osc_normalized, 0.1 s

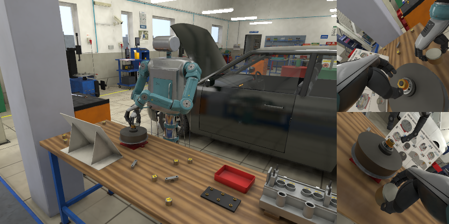R 324 -109 82, -1 -1 -100, 100 -1 -1, 50, tips 15 10 124, 24 75 125, 7 74 126. L 445 -1 182, 0 0 -100, -44 90 0, 44, tips 15 -17 124, 24 -76 125, 6 -76 125. Base. Camera 1406 1084 715, -75 -59 -31, -62 78 1

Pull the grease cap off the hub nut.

[-0.009, -0.006, -0.048, 0.003, 0.001, -0.020, 0.27, 0.000, 0.000, 0.000, 0.000, 0.000, 0.000, 0.000, 0.000, 0.000, 0.001, -0.002, -0.002, 0.000, 0.000, 0.000, 0.09, 0.000, 0.000, 0.000, 0.000, 0.000, 0.000, 0.000, 0.000, 0.000, 0.000, 0.000, 0.000]
